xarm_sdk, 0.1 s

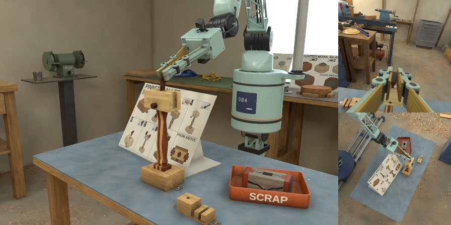R 1003 198 358, 91 0 -42, 0 -100 0, 11. Base. Camera 1706 853 463, -72 -66 -23, -68 74 0
arm.set_servo_cartesian([1002.8, 197.6, 357.8, -179.9, -65.3, 0.0])
arm.set_gripper_position(51)
base.move(0.0, 0.0, 0.0)

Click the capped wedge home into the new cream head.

arm.set_servo_cartesian([1002.1, 196.9, 355.8, -179.7, -63.9, -0.6])
arm.set_gripper_position(2)
